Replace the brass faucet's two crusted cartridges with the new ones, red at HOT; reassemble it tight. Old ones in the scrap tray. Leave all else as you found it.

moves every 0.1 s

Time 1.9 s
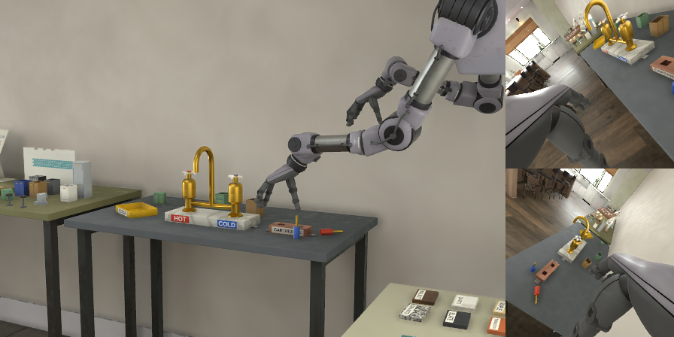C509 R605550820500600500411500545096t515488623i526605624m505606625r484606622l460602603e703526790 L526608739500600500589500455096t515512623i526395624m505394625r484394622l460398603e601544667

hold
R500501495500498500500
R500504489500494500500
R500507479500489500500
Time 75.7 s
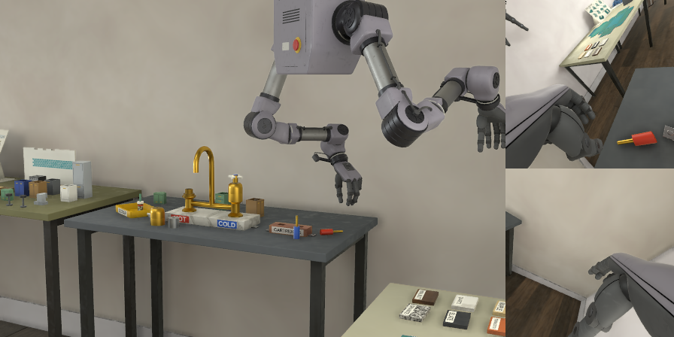C509 R676560715500600500560500580096t515488623i526605624m505606625r484606622l460602603e600539651 L587619808500600500451500587034t515478625i523429625m505428625r489460566l473463560e510550794

L494522501t500494500m500505500
L492531501500498500500t500494500i499505500m500505500
L494536501t500495500i500505500m500505500
L497538501t500497499i500502500m500501500
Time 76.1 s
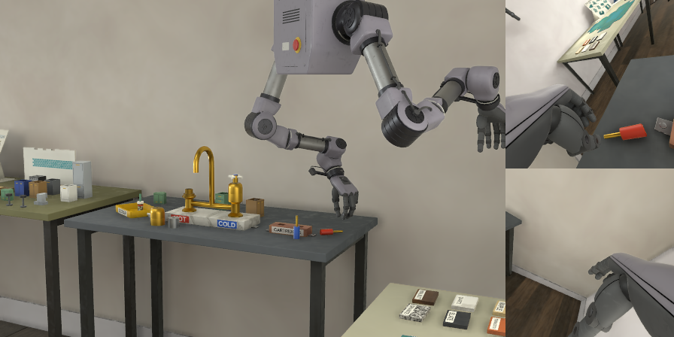C509 R676560715500600500560500580096t515488623i526605624m505606625r484606622l460602603e600539651 L584633809499600500449500586021t515471625i522435626m505435625r489460566l473463560e511550796

L500534500t501492498i500504499m500503499r500500498l500500498
L500527499t500500499i500501500m500500501r500501500l500499500
L500519500t500497500i500503500m500502500r500500499
L500513500t500495499i500503499m500503499r500500498l500500498
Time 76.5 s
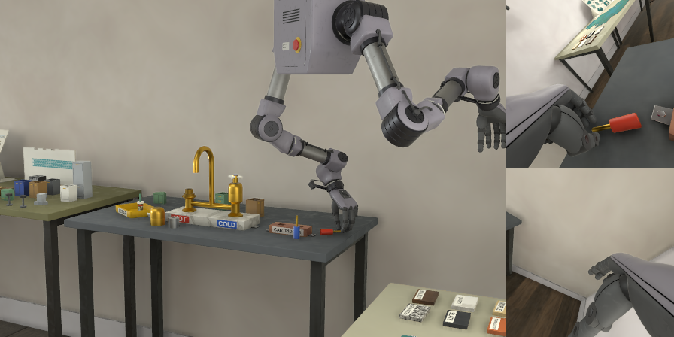C509 R676560715500600500560500580096t515488623i526605624m505606625r484606622l460602603e600539651 L584644809500600500449500586015t515467624i522438625m505436625r489460565l473462559e516552798

L500507500t500502501i500499500m500501500r500500501l500501500
hold
Lr500500502
hold
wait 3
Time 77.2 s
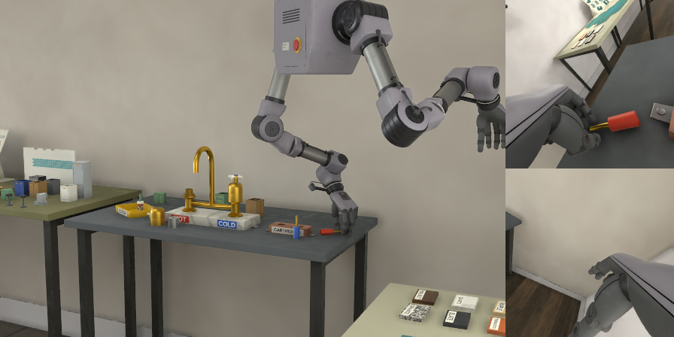C509 R676560715500600500560500580096t515488623i526605624m505606625r484606622l460602603e600539651 L584645809500600500449500586018t515470625i522436625m505437625r489460566l473463559e517552798

L499500499
hold
hold
hold
Lt500497500i500502500m500502500
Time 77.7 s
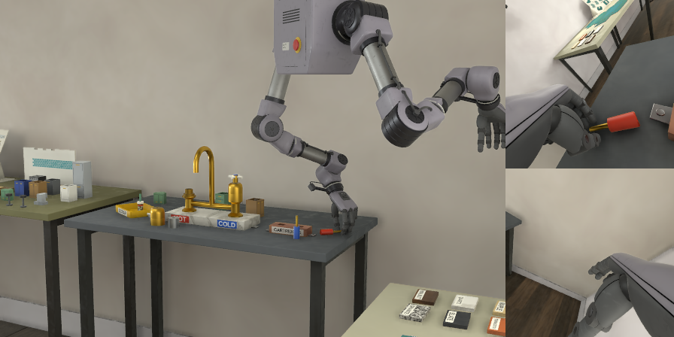C509 R676560715500600500560500580096t515488623i526605624m505606625r484606622l460602603e600539651 L584645809500600500449500586018t515470625i522436625m505437626r489460566l473463559e517552798

Lt500494500i500505500m500505500
Lt500494500m500506500
Lt500495500i500505500m500506500
Lt500495500i500505500m500506500
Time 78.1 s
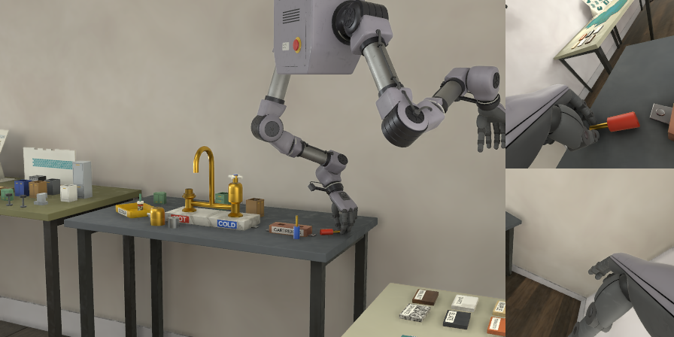C509 R676560715500600500560500580096t515488623i526605624m505606625r484606622l460602603e600539651 L584645809500600500449500586006t515463625i521442626m505444626r489460566l473463559e517552798

Lt500495500i500505500m500506500
Lt500498499i500501499m500501499
Lt500497498i500502499m500500499r500500498l500499499
L500499500l500499498
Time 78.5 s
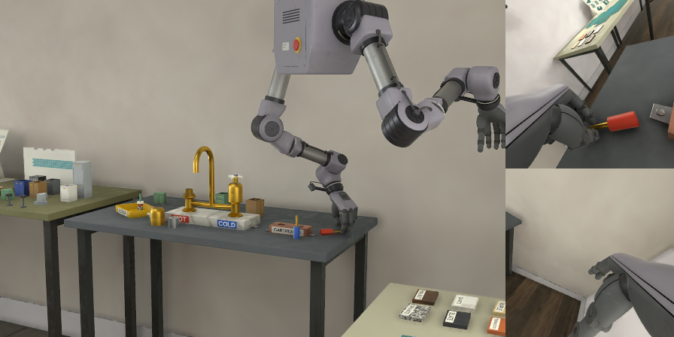C509 R676560715500600500560500580096t515488623i526605624m505606625r484606622l460602603e600539651 L584645809500600500449500586003t515462624i521443626m505446625r489460565l473462559e517552798

L502494501t500495499i500504499m500502499r500500497
L503487501r500499498
L502482501
L500478500
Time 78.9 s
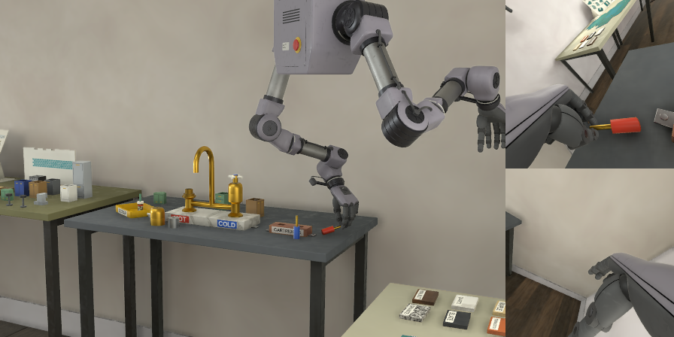C509 R676560715500600500560500580096t515488623i526605624m505606625r484606622l460602603e600539651 L585639809500600500449500586002t515462625i521443626m505447625r489459563l473462557e515552797

L497478499
L494479498
L492484498t502496499m500500501l500500499
L491490499
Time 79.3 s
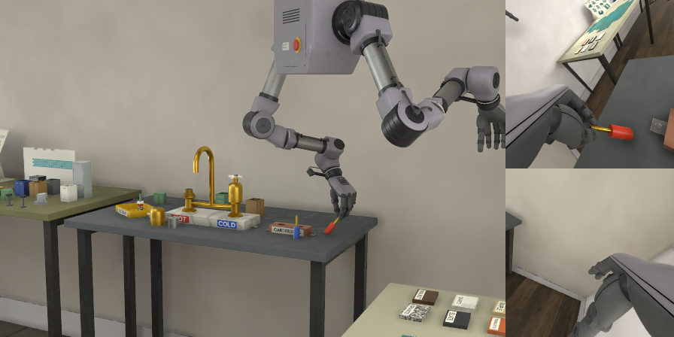C509 R676560715500600500560500580096t515488623i526605624m505606625r484606622l460602603e600539651 L582631808500600500449500586002t515462625i521443626m505447625r489459563l473462557e509549796

L490494499
L490496498
L489497497
L488498498
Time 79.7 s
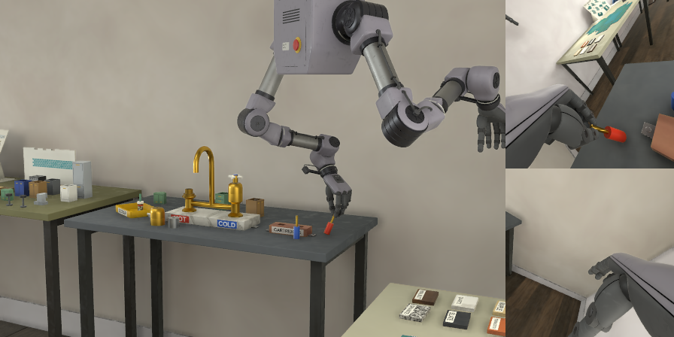C509 R676560715500600500560500580096t515488623i526605624m505606625r484606622l460602603e600539651 L577629807500600500449500586002t515462625i521443626m505447625r489459563l473462556e505547795

L488498498
L488499498
L488500498
L488501498
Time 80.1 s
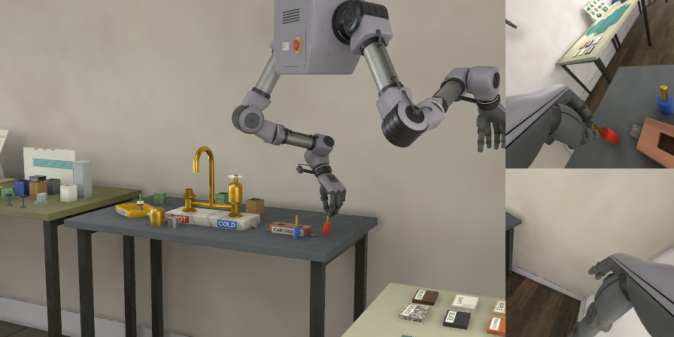C509 R676560715500600500560500580096t515488623i526605624m505606625r484606622l460602603e600539651 L572629807500600500449500586002t515462625i521443626m505447625r489459563l473462556e500545795

L489501498
L491501498
L495501499
L498501499
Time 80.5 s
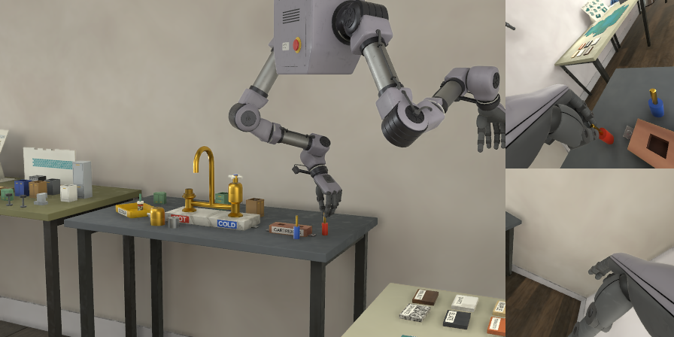C509 R676560715500600500560500580096t515488623i526605624m505606625r484606622l460602603e600539651 L569629806500600500449500586002t515462625i521443626m505447625r489459563l473462556e497543795

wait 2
Lt500497499i500503499m500501499
Lt500499500i500501500m500501500
Lt500501500i500499500m500499500
hold
Lt501501500i500499500m500498500
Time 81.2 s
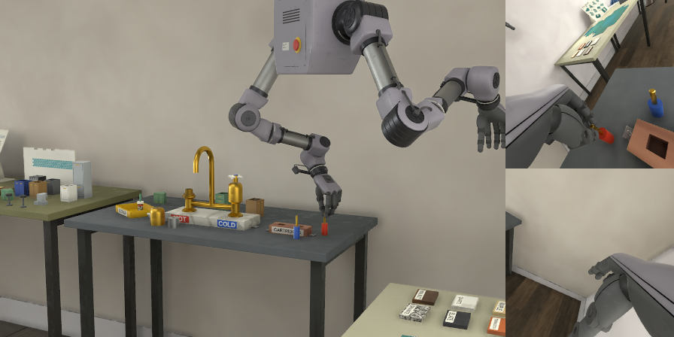C509 R676560715500600500560500580096t515488623i526605624m505606625r484606622l460602603e600539651 L569629806500600500449500586004t515463625i521442626m505446625r489459563l473462556e497543795

Lt501501500i500499500m500498500
Lt500503500i500497500m500496500
Lt500506500i501494500m500492500r500500501l500500501
Lt500508500i501491500m500489500r500501502l500500502
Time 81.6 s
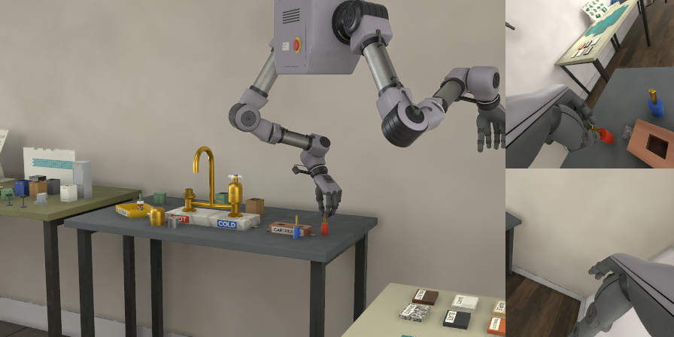C509 R676560715500600500560500580096t515488623i526605624m505606625r484606622l460602603e600539651 L569629806500600500449500586014t515467625i522438626m505440625r489459563l473462557e497543795

Lt500510500i501490500m500488500r500501502
Lt500510499i501491499m500490500r500500502l500500502
hold
Li500498500r500500501
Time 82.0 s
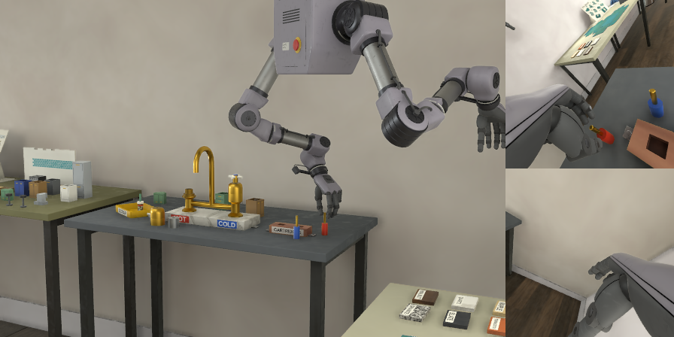C509 R676560715500600500560500580096t515488623i526605624m505606625r484606622l460602603e600539651 L569629806500600500449500586035t515478624i523428625m505429625r489460566l473462559e497543795

Lt500501500
hold
L500503500499500499500
L499506500498500499500
L499509500498500499500
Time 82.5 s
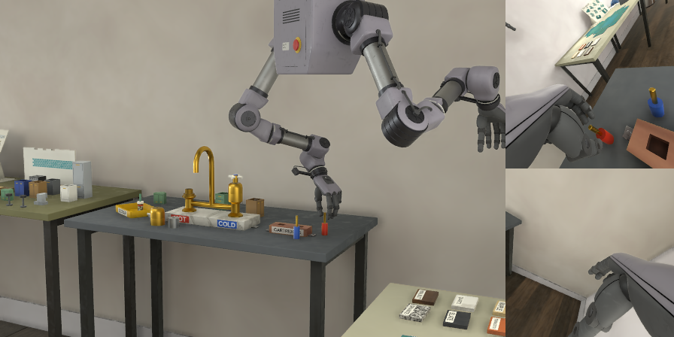C509 R676560715500600500560500580096t515488623i526605624m505606625r484606622l460602603e600539651 L569630806501600499449501586035t515478624i523428625m505428625r489460566l473462559e497543796

L500511499498500499500
L500512499
L500512500
L500511500
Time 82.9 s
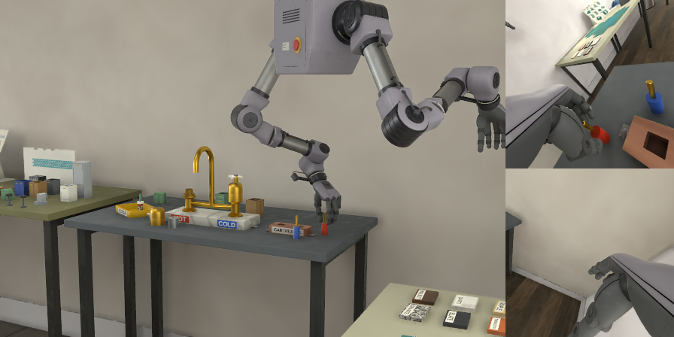C509 R676560715500600500560500580096t515488623i526605624m505606625r484606622l460602603e600539651 L569635805502600497449503586035t515478624i523428625m505428625r489460566l473462559e499545798

L500509500
L500505500
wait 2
Lt500499500i500502500m500501500
Lt500495500i500505500m500505500
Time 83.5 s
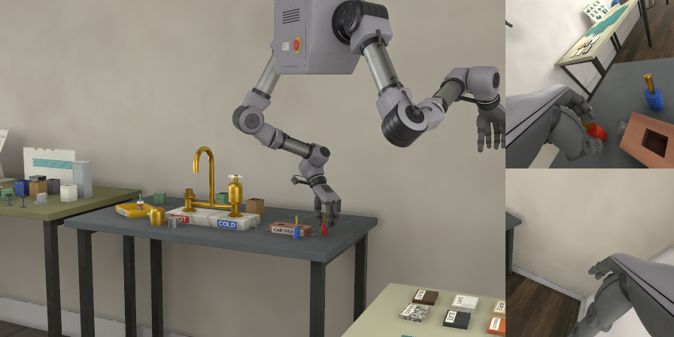C509 R676560715500600500560500580096t515488623i526605624m505606625r484606622l460602603e600539651 L569638805501600497449503586035t515478624i523428625m505429625r489460566l473462559e500545798

hold
Lt500496500i500505500m500505500
Lt500496500i500505500m500505500
Li500505500m500505500
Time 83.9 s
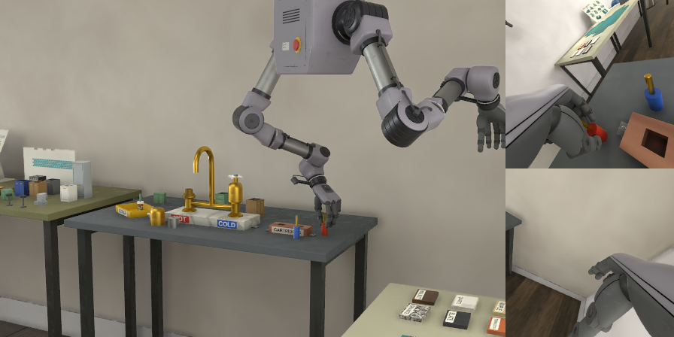C509 R676560715500600500560500580096t515488623i526605624m505606625r484606622l460602603e600539651 L569638805501600497449503586023t515473624i522435625m505435625r489460566l473462559e500545798

Lt500496500i500505500m500505500
Lt500496500i500505500m500505500
Lt500501500i499505500m500505500
Lt500499500i500502500m500501500
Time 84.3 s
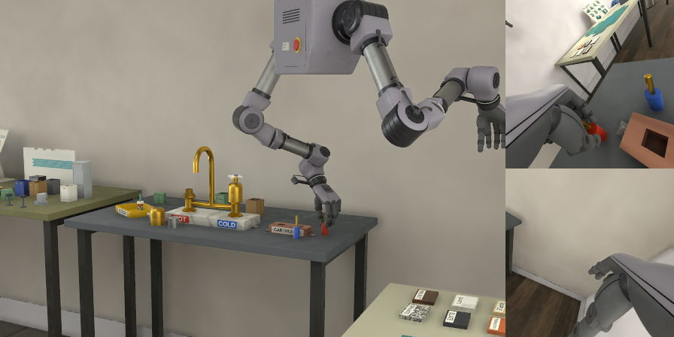C509 R676560715500600500560500580096t515488623i526605624m505606625r484606622l460602603e600539651 L569638805502600497449503586017t515471625i522439626m505440626r489460566l473462559e500545798

Lt501491497i500504498m500503498r500500499
Lt502481495i499507497m500505497r500500497l500500497
L500499500t503476492i499510496m500509496
L501493500t502478493i499511496r500500497
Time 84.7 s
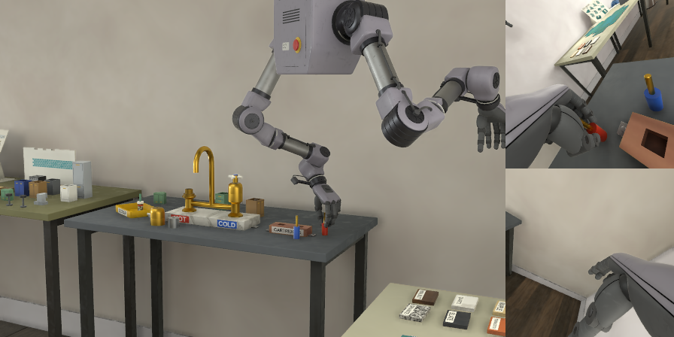C509 R676560715500600500560500580096t515488623i526605624m505606625r484606622l460602603e600539651 L569638805501600497449503586014t515469624i522439625m505441625r489460564l473462557e500545798

L500486500i499512496r500500497l500500498
L500478500l500500498
L501471501m500510496r500500497l500500498
L507463505
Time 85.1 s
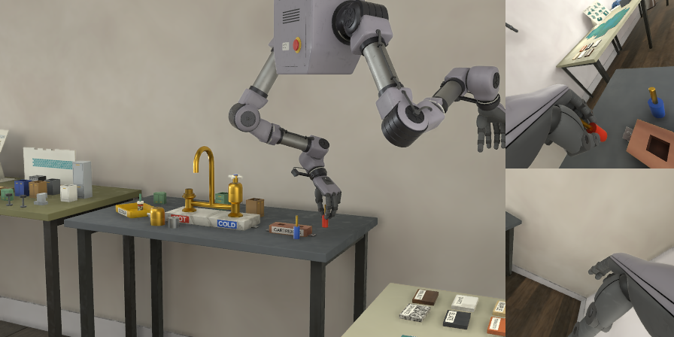C509 R676560715500600500560500580096t515488623i526605624m505606625r484606622l460602603e600539651 L569629806502600497449503586014t515469624i522439625m505441625r489460560l473462555e496543797

L513458509r500499497l500499498
L522460516
L527467520
L524478517t503479493r500499498l500499498
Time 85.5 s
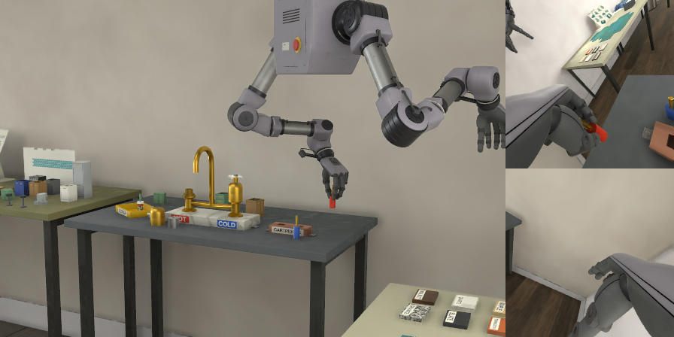C509 R676560715500600500560500580096t515488623i526605624m505606625r484606622l460602603e600539651 L577612812501600497449503586014t515469624i522440625m505441625r488459557l473461553e496543804

L516487511
L507495504
L502498502
hold
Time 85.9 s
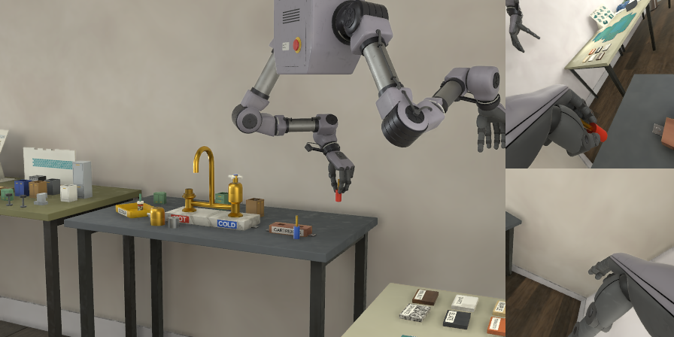C509 R676560715500600500560500580096t515488623i526605624m505606625r484606622l460602603e600539651 L582609815501600497449503586014t515469624i522440625m505441625r488458556l472460551e499545808

hold
B499500501
B493500505
B482500513
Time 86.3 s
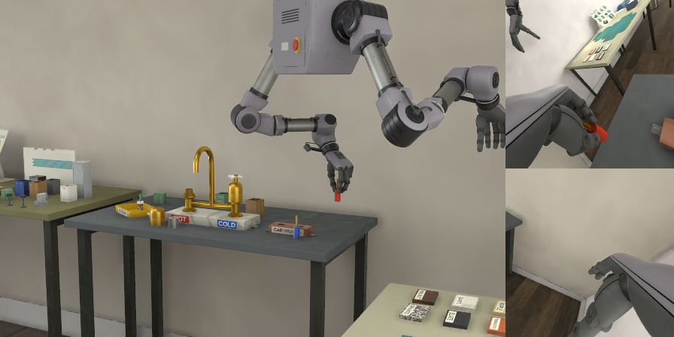C509 R675559716500600500559500581096t515488623i526605624m505606625r484606622l460602603e599539651 L580609814502600497448503585014t515469624i522440625m505441625r488458556l472460551e498545808

B469500522
B457499531
B449498537
B441498543
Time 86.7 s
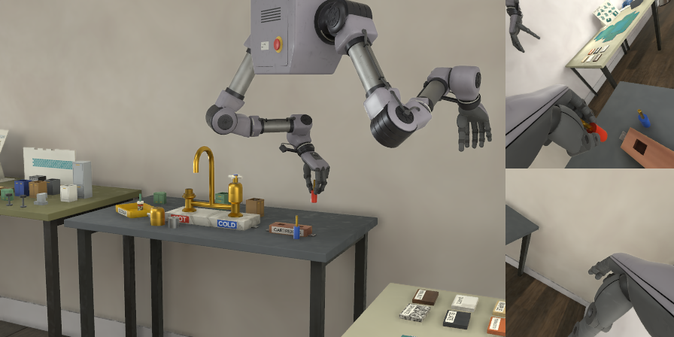C509 R660560720500600500551500586096t515488623i526605624m505606625r484606622l460602603e592539649 L555609809502600497440503580014t515469624i522440625m505441625r488458556l472460551e477545796

B438498546
B435497548
B436497547
B442498543
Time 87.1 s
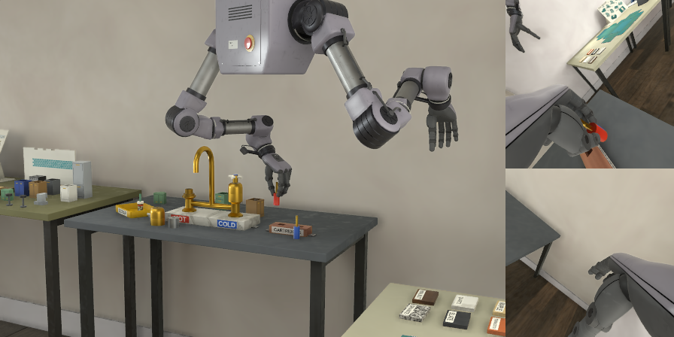C509 R640560723500600500540500592096t515488623i526605624m505606625r484606622l460602603e581539644 L525609798502600497430503572014t515469624i522440625m505441625r488458556l472460551e447545774

B447498539
B457498532
B467499524
B480500515
